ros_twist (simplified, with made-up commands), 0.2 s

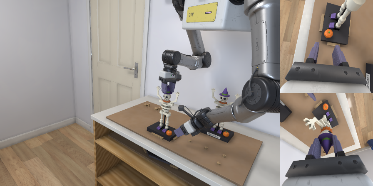R 157 -94 1075, 0 0 -100, 99 12 0, 36. L 129 30 887, 35 -62 -71, -87 -50 1, 41. Base. Camera 623 754 1366, -32 -89 -32, -94 32 5

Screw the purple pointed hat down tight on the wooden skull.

right_twist: {linear: {x: 0.000, y: 0.000, z: 0.000}, angular: {x: 0.01, y: 0.03, z: 1.94}}
right_gripper: {position: 0.036}
left_twist: {linear: {x: 0.000, y: 0.000, z: 0.000}, angular: {x: 0.00, y: 0.00, z: 0.00}}
left_gripper: {position: 0.041}
cmd_vel: {linear: {x: 0.000, y: 0.000}, angular: {z: 0.00}}
